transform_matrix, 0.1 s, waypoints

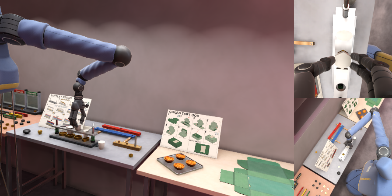R 454 -393 938, 0 -1 -100, -99 16 0, 39, tips 0 -32 176, 15 30 178, -15 30 178. Base. Camera -900 -1172 1419, 96 20 -17, 22 -97 7
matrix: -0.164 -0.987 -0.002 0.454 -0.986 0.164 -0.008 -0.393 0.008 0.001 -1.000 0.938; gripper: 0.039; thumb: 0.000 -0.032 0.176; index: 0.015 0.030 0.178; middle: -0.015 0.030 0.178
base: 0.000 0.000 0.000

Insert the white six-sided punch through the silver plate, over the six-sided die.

matrix: -0.164 -0.986 -0.002 0.454 -0.986 0.164 -0.007 -0.393 0.007 0.001 -1.000 0.915; gripper: 0.025; thumb: 0.000 -0.019 0.172; index: 0.015 0.020 0.175; middle: -0.015 0.017 0.175
